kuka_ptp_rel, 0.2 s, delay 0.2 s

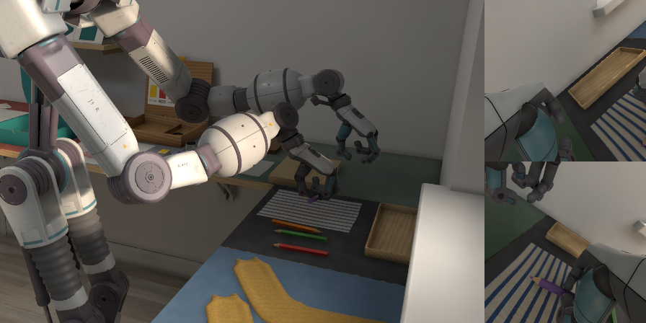R joints 36 -2 -51 83 -12 -87 63, 651 167 43, 0 0 -100, 97 -23 0, 0, tips 24 43 133, 27 71 135, 9 55 81. L joints 34 29 -13 85 41 -70 -13, 759 323 115, 0 1 -100, -93 38 0, 14, tips 24 -34 133, 26 -83 135, 8 -54 93. Torso joints 568. Base. Camera 648 -1210 622, -14 93 -33, 99 16 3

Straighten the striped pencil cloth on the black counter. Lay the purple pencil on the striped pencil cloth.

R: PTP_REL {A1 1.58, A2 0.51, A3 -3.06, A4 -2.71, A5 1.89, A6 2.04, A7 2.89}
R: GRIP(0.1)
L: PTP_REL {A1 0.14, A2 -0.02, A3 0.00, A4 -0.10, A5 0.02, A6 0.00, A7 -0.04}
L: GRIP(14.7)
